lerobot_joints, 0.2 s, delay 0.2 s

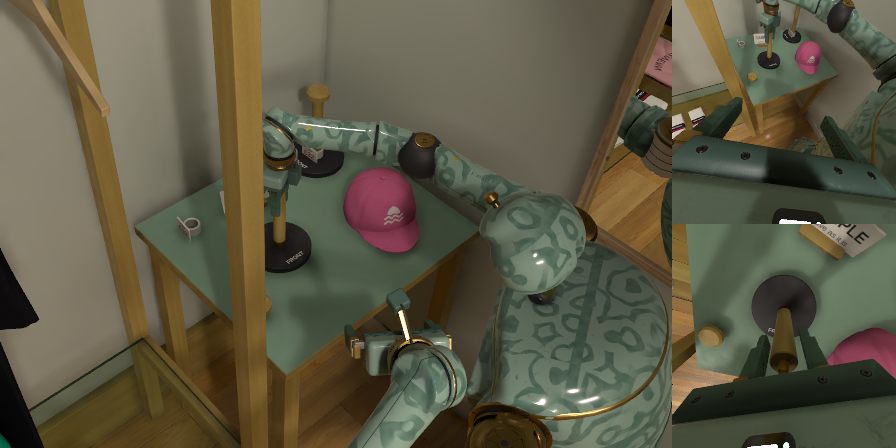R joints 109 21 -96 37 -119 111 -26, 692 -273 149, 0 0 -100, 10 -99 0, 41. L joints 98 53 -12 142 -100 112 1, 317 150 417, 42 -69 -60, -87 -50 -3, 110. Torso joints 213. Base. Camera 179 837 1349, 22 -66 -72, -93 -37 5
{"right_j1.pos": 108.6, "right_j2.pos": 20.8, "right_j3.pos": -96.3, "right_j4.pos": 37.2, "right_j5.pos": -119.4, "right_j6.pos": 110.7, "right_j7.pos": -25.6, "right_grip.pos": 38, "left_j1.pos": 97.9, "left_j2.pos": 52.5, "left_j3.pos": -12.1, "left_j4.pos": 142.4, "left_j5.pos": -99.7, "left_j6.pos": 111.6, "left_j7.pos": 1.1, "left_grip.pos": 100, "t1.pos": 212.9, "forward.pos": 0.0, "left.pos": 0.0, "turn_left.pos": 0.0}

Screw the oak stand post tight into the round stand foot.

{"right_j1.pos": 109.9, "right_j2.pos": 20.3, "right_j3.pos": -100.6, "right_j4.pos": 36.4, "right_j5.pos": -114.6, "right_j6.pos": 109.1, "right_j7.pos": -77.6, "right_grip.pos": 38, "left_j1.pos": 97.9, "left_j2.pos": 52.5, "left_j3.pos": -12.1, "left_j4.pos": 142.4, "left_j5.pos": -99.7, "left_j6.pos": 111.6, "left_j7.pos": 1.0, "left_grip.pos": 100, "t1.pos": 212.9, "forward.pos": 0.0, "left.pos": 0.0, "turn_left.pos": 0.0}
